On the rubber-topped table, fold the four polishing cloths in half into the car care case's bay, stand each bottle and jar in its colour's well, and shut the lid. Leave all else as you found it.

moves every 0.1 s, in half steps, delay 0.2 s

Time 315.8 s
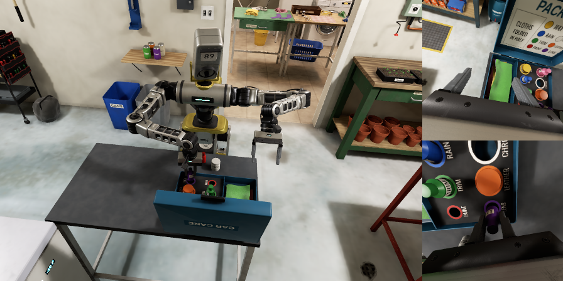C540 R484740465500600500400500499029e419686496 L564690438494579439400500510090e616661523

hold
hold
R500502500
R500506500
R500512500
R500514500499500501500
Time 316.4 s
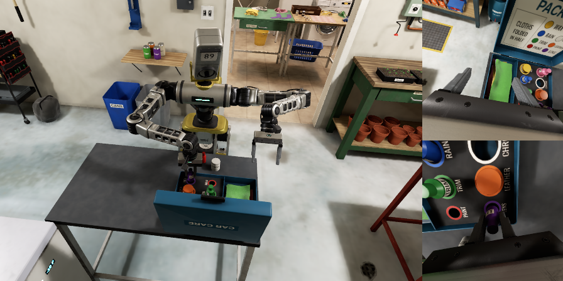C540 R484741465500600500400500499029e419687496 L564690438494579439400500510090e616661523

R500514500
R500514500
R500514500
R500514500
R500512500
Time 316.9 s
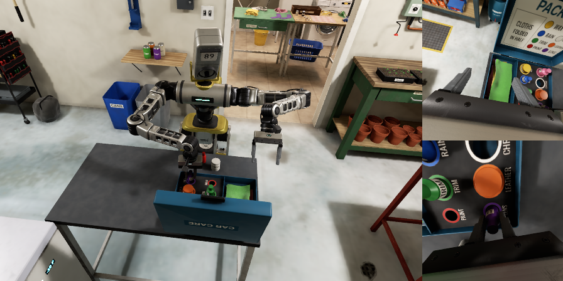C540 R484745465500600500400500499029e419688496 L564690438494579439400500510090e616661523

R500510500
R500510500
R500510500
R500510500
R500508500
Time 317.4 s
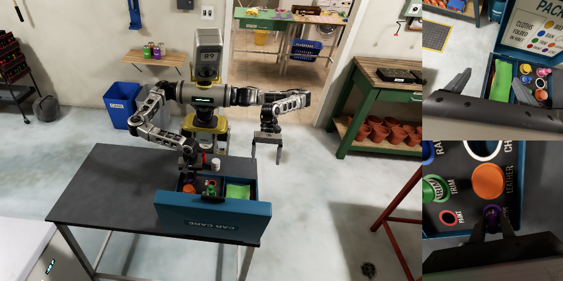C540 R484748465500600500400500499029e419690496 L563690438494579439400500510090e616661523

R500506500
hold
R500502500
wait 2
R500502500500500500513
hold
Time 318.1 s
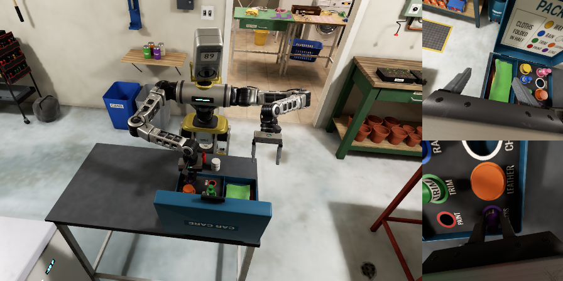C540 R484750465500600499400500499029e419691496 L564690439494579439400500510090e616661523

hold
hold
R500494500
R500484500
R500472500
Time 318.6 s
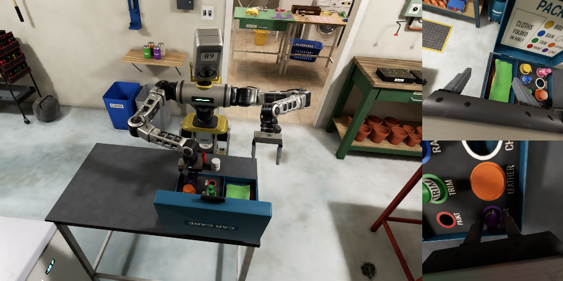C540 R484750465500600500400500499042e419691496 L564690438494579439400500510090e616661523

R500466500
R500462500
R502460504
R503460508
R503462511
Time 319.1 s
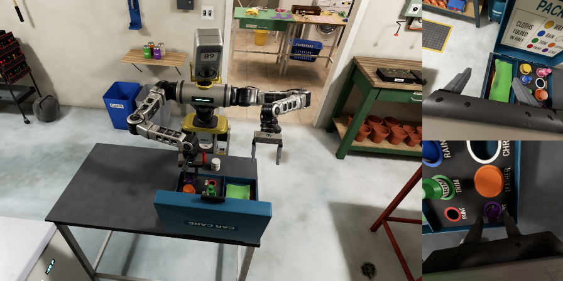C540 R484742466500600499400500499042e419687496 L564690438494579439400500510090e616661523

R505466515
R506472517
R509482522
R511490529
R514494538500500500503
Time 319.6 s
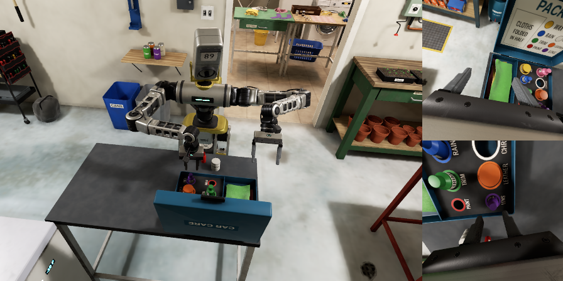C540 R485733469500600499400500499042e418683496 L564690438494579439400500510090e616661523

R517494546500498500500
R521496553
R523496557503498500500
R521498559503496500500
R521500556500496500500
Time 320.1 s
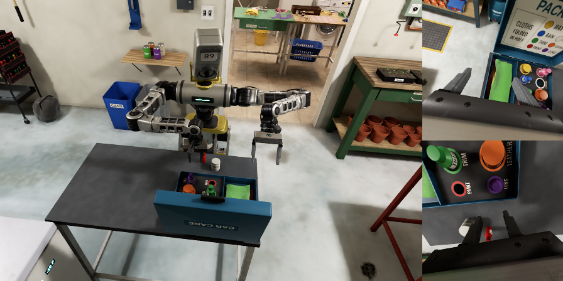C540 R490731481500600499400500498045e419682496 L563690438494579439400500510090e616661523

R520502555
R519504553500496500500
R519508553
R520512552500496500500
R517514546
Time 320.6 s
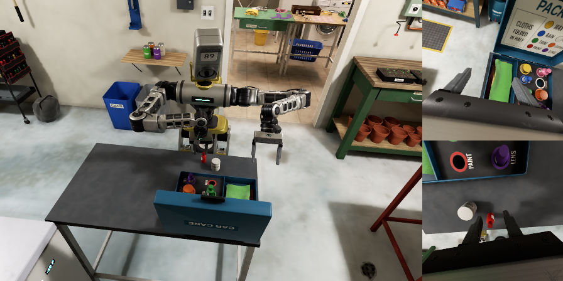C540 R495732496500600499400500495045e423682494 L564690438494579439400500510090e616661523

R514516538501498499500
R509520528503498500500
R508524518
R505526510
R503526506
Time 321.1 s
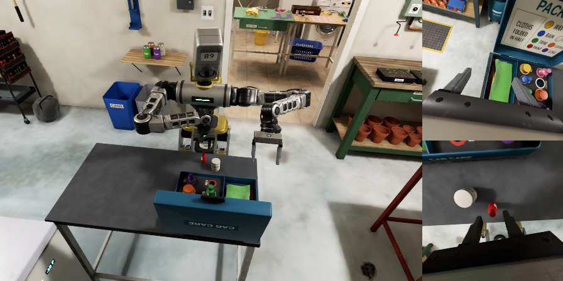C540 R499736507499600500400499492045e428684493 L563690438494579439400500510090e616661523

R500526503
R501524501
R500524500
R500524500
R499522499
